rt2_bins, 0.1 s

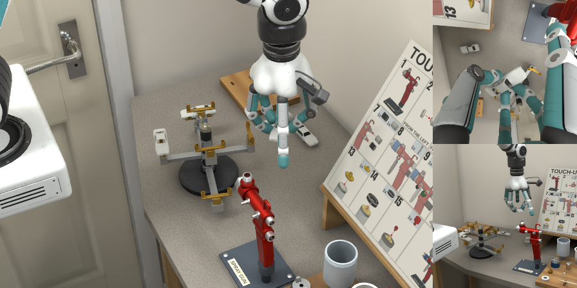R 536 -140 223, 1 0 -100, -72 69 -1, 27, tips 0 -20 146, 93 -30 144, 13 18 146, -13 18 146, -100 -33 140. Base. Camera 68 -989 1030, 28 70 -66, 91 -41 -4

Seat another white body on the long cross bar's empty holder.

0 116 134 126 128 129 95 236 128 128 128 128 128 128 128 128 128 128 128 128 128 128 128 128 128 128
